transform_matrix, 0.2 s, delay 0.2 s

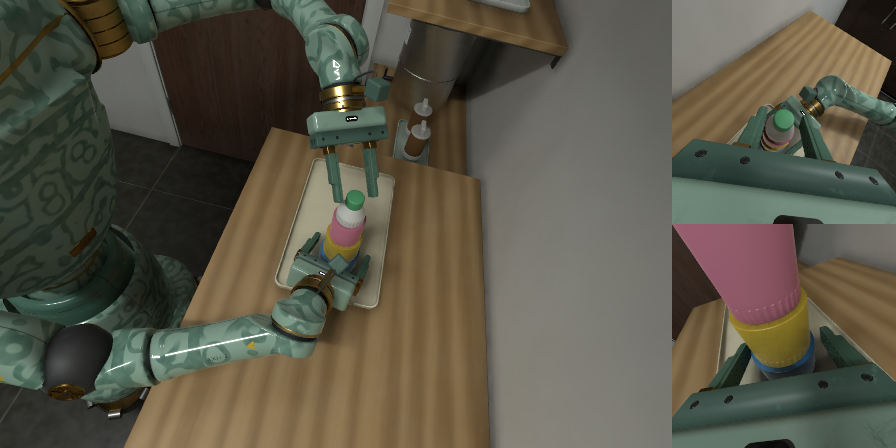R 605 167 38, 7 93 -36, 100 -7 0, 96. L 601 170 215, 47 -61 -64, -80 -61 -1, 46. Base. Camera 637 -190 643, -8 56 -82, 93 34 14
right matrix: 0.022 0.998 0.066 0.605 0.357 -0.070 0.931 0.167 0.934 0.003 -0.358 0.038; gripper: 0.096
left matrix: 0.386 -0.796 0.466 0.601 -0.516 -0.605 -0.606 0.170 0.765 -0.006 -0.644 0.215; gripper: 0.046
base: 0.000 0.000 0.000

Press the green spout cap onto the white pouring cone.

right matrix: 0.020 0.998 0.066 0.603 0.358 -0.069 0.931 0.140 0.934 0.005 -0.358 0.048
left matrix: 0.387 -0.796 0.466 0.585 -0.515 -0.605 -0.607 0.189 0.765 -0.006 -0.644 0.231
